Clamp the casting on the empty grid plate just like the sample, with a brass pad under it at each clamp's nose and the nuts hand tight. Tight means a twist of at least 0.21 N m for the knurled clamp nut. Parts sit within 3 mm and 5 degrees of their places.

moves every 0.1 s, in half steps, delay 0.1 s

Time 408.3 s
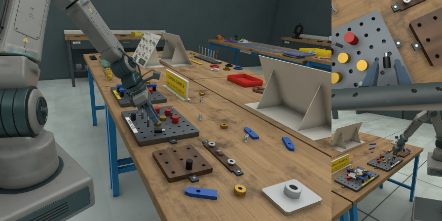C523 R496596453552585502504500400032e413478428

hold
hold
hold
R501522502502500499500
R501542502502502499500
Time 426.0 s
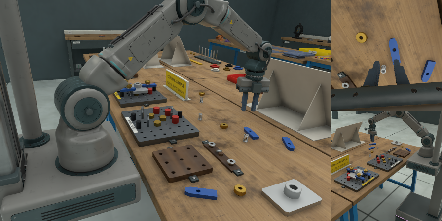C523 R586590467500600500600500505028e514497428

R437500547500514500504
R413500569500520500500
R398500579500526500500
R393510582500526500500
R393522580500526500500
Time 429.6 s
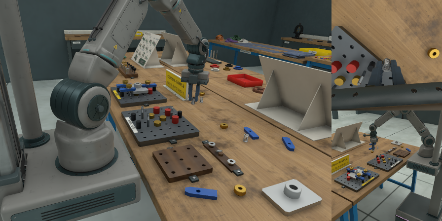C523 R532590493500600501594500467017e484483440

R395492466500508500500
R424500472
R456500484498502501500
R480500493
hold
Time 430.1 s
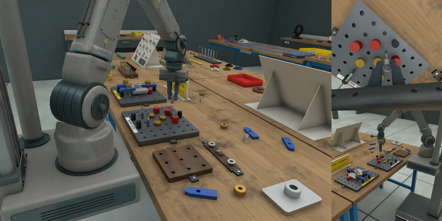C523 R511587487501600500593499463017e471472431

hold
hold
R501508502501500502500
R501516502
R501518502
R500512500
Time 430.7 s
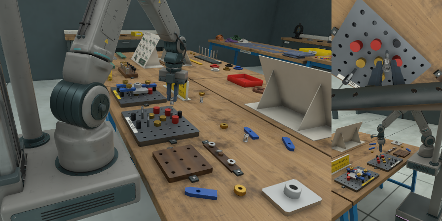C523 R511589487500600500593500463017e472473432

R500512500
R502520499
R502536499
R500548500
R500552500
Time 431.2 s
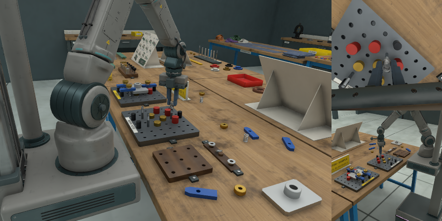C523 R511595487500600500593500463017e473475435

R500550500
R500538500
R500524500
R500510500
hold
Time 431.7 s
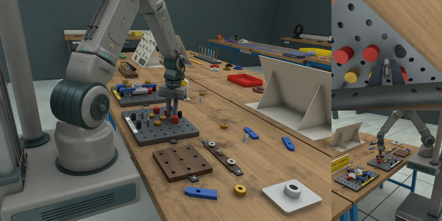C523 R511606487500600500593500463017e477480441

hold
R500502500500502500510
R500502500500502500509
R500502500500500500500
hold
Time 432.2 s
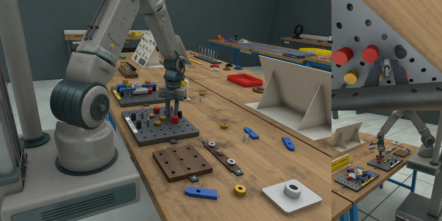C523 R511607487500600500592500462026e477480441

R499494498
R499484498
R500462500
R500434500
R505420497
R512424493
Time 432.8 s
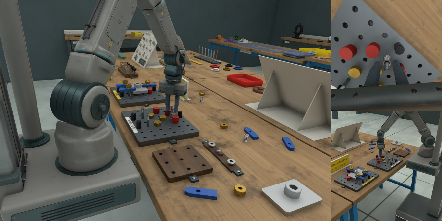C523 R511599487500600501593500462026e475477437

R534446483
R561474470
R590492455500500500506e532506491
R608500447
R617500442
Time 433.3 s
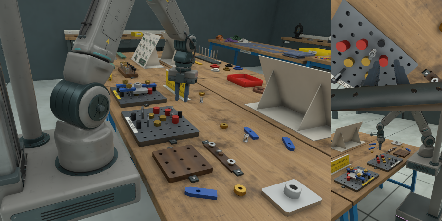C523 R523587481500600501593500462032e476473430

R618500441
R618500441
R618502441
R619514439
R620530440
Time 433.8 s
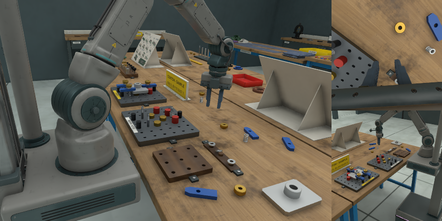C523 R554587465499600500593501462032e492479427

R610548446
R593562453
R568558466
R539538480
R517518493
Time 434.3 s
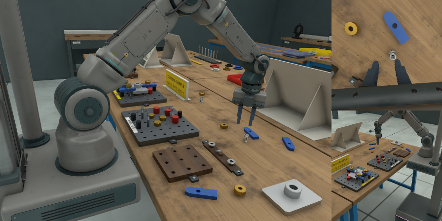C523 R580599452499600500593501462032e511492426

hold
hold
hold
R499516498
R499534498
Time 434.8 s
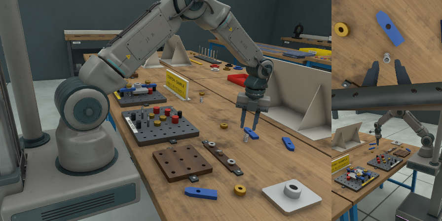C523 R583602451500600500593500462032e513494426

R499542498
R499536498499498498500
R499526498
R500518500
hold
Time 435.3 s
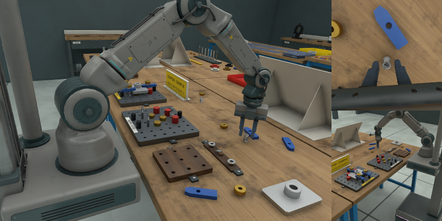C523 R582610451500600500593500463032e516498427

R500502500500500500468
hold
R500500500
hold
hold
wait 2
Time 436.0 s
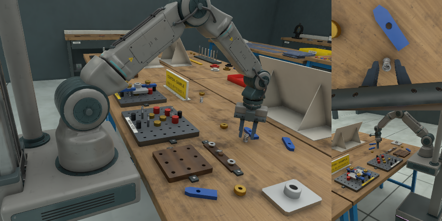C523 R582612451500600500593500463019e516499427

hold
R500498500
R500488500e493494504
R499472498e488486503
R493444500
R481418504
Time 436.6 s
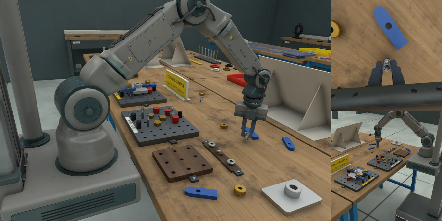C523 R582609451500600500593500463017e515497427

R454406508
R422414513
R392440516
R373468520
R364490520
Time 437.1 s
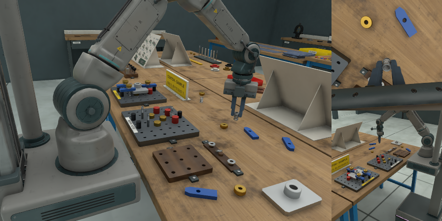C523 R567588453501600500593499463017e499481424

R362498521
R362500521
R362500521
R362500521
R362500521
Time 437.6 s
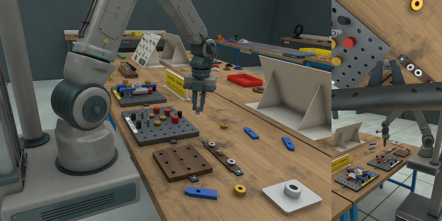C523 R531587459501600500593499463017e478469419

R364500520
R367500521
R381500518499500503500
R401500516
R435500512
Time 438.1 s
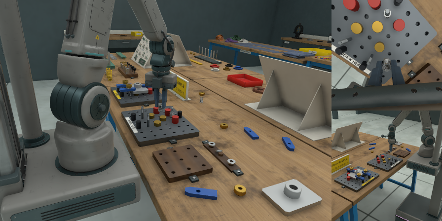C523 R496587464501600500593499463017e463464414

R466500506
R489500502
R497500499
hold
hold
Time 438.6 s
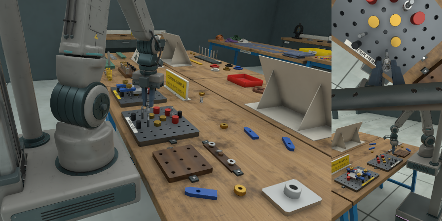C523 R487587466500600500593500463017e460463413

R501510502
R502518503
R502518503
R503512501
R502512499
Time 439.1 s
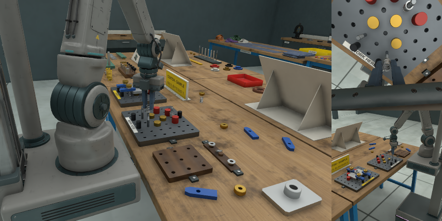C523 R487590466500600500593500463017e461464415

R500518500
R500534500
R500550500e510516542
R500554500
R500548500
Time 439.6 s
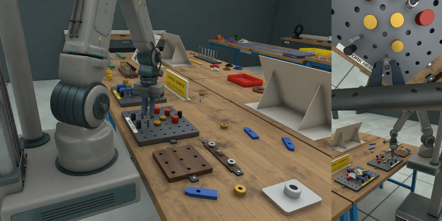C523 R487599466500600500593500463017e463466421

R502536499
R500524500
R500512500
R500504500
hold
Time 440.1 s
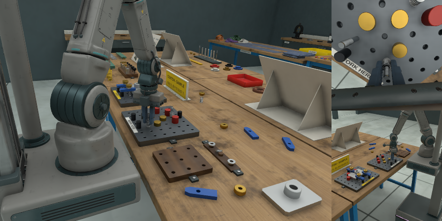C523 R487606466500600500593500463017e466470429

hold
R500500500
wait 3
R500500500500500500510
R500500500500500500509
hold
hold
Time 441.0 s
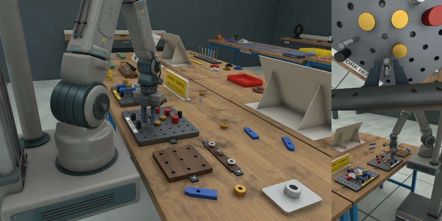C523 R487606466500600500593500463026e466470429

R500496500
R500486500
R500468500
R499440498
R503422501
R508422509502500499500
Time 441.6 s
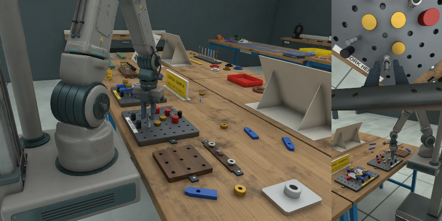C523 R487599466500600500593500463026e464467423

R523440528503498498500
R543468554508494498500
R561490578510490497500
R573500594511488496500
R579500605513488495506
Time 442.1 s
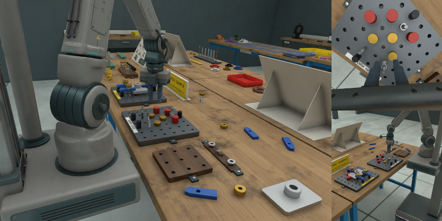C523 R495586477502600505594500467026e463466419

R582500607516488496500
R582500607518488495500
R582500607518488495500
R582498607516488496500
R583498609517488497500
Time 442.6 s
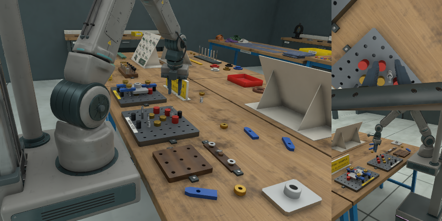C523 R516586504504598518597500477032e476475434

R582500607517488497500
R582500607517488497500
R582508607517488497500e558580552
R583526609517488497500
R579544602517488497500
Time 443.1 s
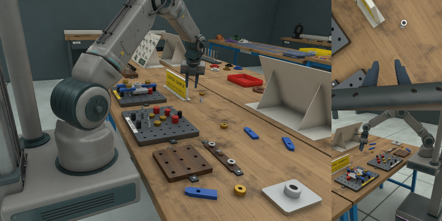C523 R538587533503595531599500488032e492493447

R570562589515490498500
R554562570513492499500
R532544544
R515522522506498499500
R504508507
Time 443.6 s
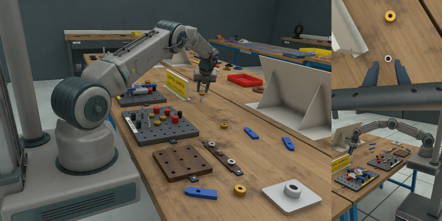C523 R554600553501591541600500497032e505522459

hold
hold
hold
R500518504
R500536507
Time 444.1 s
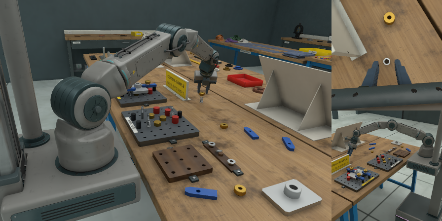C523 R554601554501590543600500497032e506524459

R499546510
R499538510
R499530505
R499520503
hold
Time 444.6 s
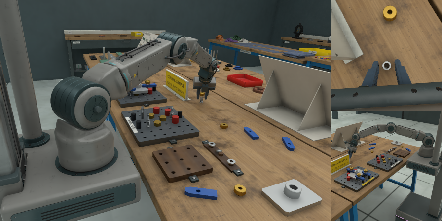C523 R554611556501591542600500497032e506530461

R500502500500500500468
hold
hold
hold
R500496500
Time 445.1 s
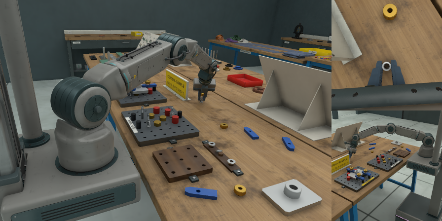C523 R554612556501591542600500497017e506531462

R500486500
R499470498
R494440494500502500500
R485414486500504500500
R461404465500508500500
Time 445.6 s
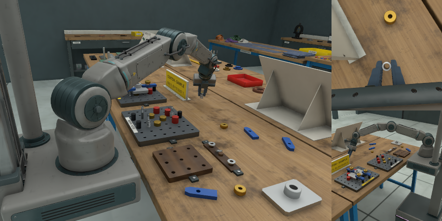C523 R553603556502590543600500496017e505527461

R437414442498512501500
R415440420498516501500
R402472406498518501500
R397492400498520501500
R394500399498522501500
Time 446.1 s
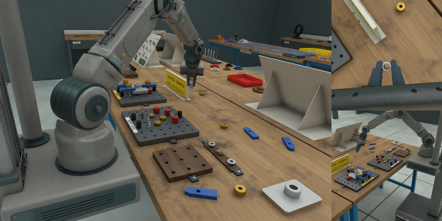C523 R534587537507590542599500483017e492493447

R394502399498522501500
R394502399498520501500
R395502401498520501500
R395502401498522501500
R396502403497522499500
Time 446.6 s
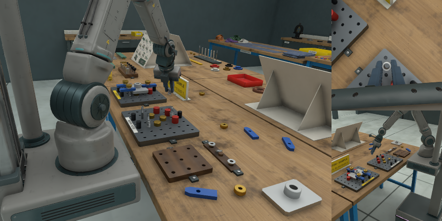C523 R506587511515590540593500464017e471473432

R400502405497520499500
R412502419498518501500
R430502434500514500500
R445502448500512500500e454488464
R461502465498508501500e472494475
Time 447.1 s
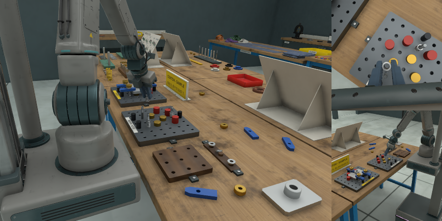C523 R483587489522590537587500450017e449465419

R480502481
R492500493
hold
hold
hold
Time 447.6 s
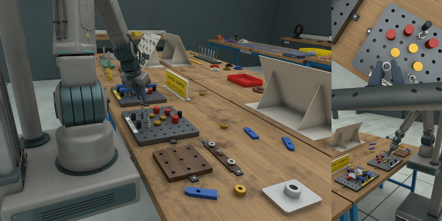C523 R479587486522591536585500448017e445464415

R503510501
R504518500
R502518499
R500512500
R499512498
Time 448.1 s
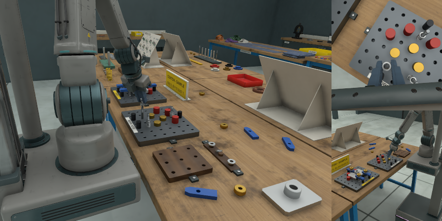C523 R480590486522591536585500448017e445465419

R502520499
R500536500
R500548500
R500552500
R500548500
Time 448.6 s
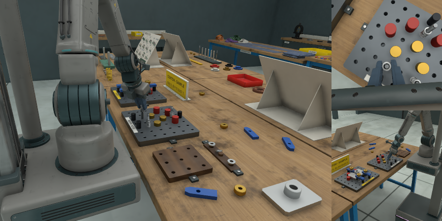C523 R480599486522591536585500448017e446467426

R500538500
R500524500
R502510499
R500502500
R500502500
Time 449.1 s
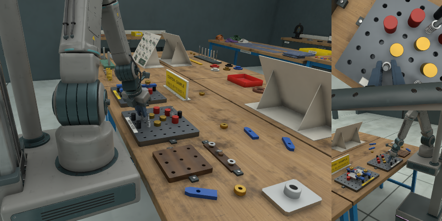C523 R480606486522591536585500448017e447472435

hold
R500500500
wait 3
R500500500500500500510
R500500500500500500509
hold
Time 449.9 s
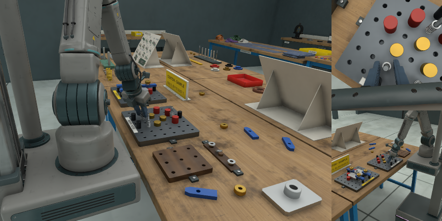C523 R480606486522591536585500448027e447472435

R500492500
R500480500
R500452500
R500428500
R501426497
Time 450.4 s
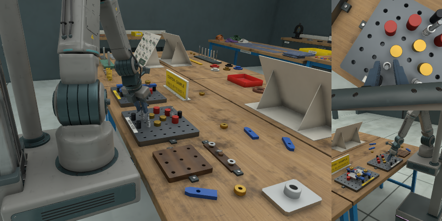C523 R480599486522591536585500448026e446469430

R501444497
R514468492
R528488481498502501500
R554498465497502502500
R573500451493502504500
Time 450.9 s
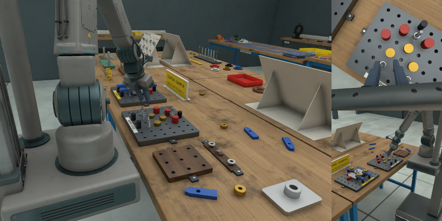C523 R484589483522591535585500447026e448464416

R586500441493502504500e551496476
R592498436493502504500e541498479
R595500432491502505500
R601500426491502505500
R604502420490502506528
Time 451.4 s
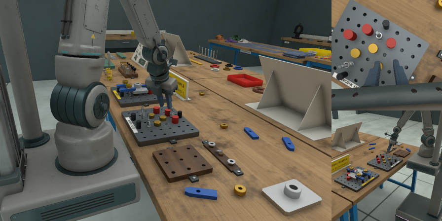C523 R507588467518594528584500445026e460463410

R605500417490502506500
R602500416491502505500
R600500413491502505500
R597500408491502505500
R594500407490502506500
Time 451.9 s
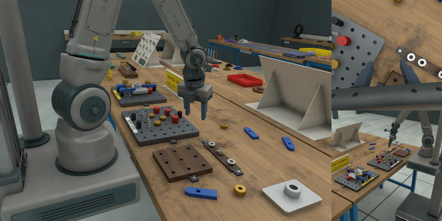C523 R534588444513597520583500444054e473464407

R593500405490502506500
R591500402491502505500e555520503
R589500398491502505500
R585500396491502505500
R586500393490504506500
